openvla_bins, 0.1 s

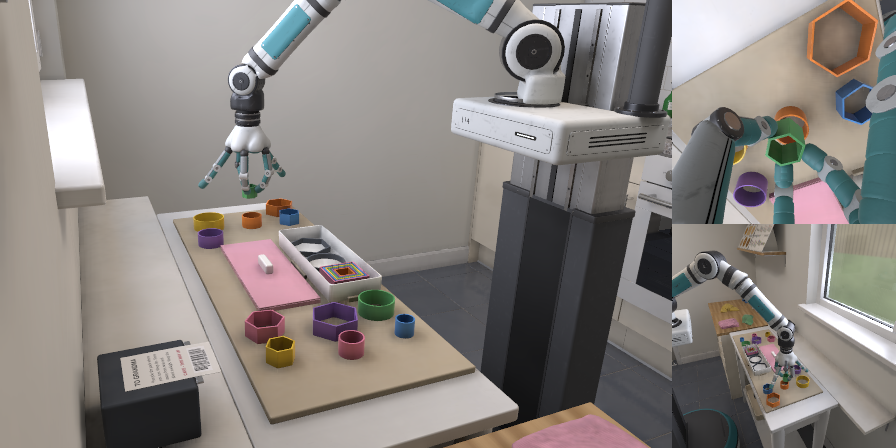R -211 -93 1395, -3 94 34, 54 30 -79, 32, tips 0 -23 147, 108 -35 133, 14 20 146, -14 20 147, -105 -34 136. Base. Camera 496, 2 -94 -34

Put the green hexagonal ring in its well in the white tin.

140 133 115 128 136 131 46 128 128 128 128 128 128 128 128 128 128 128 128 128 128 128 128 128 128
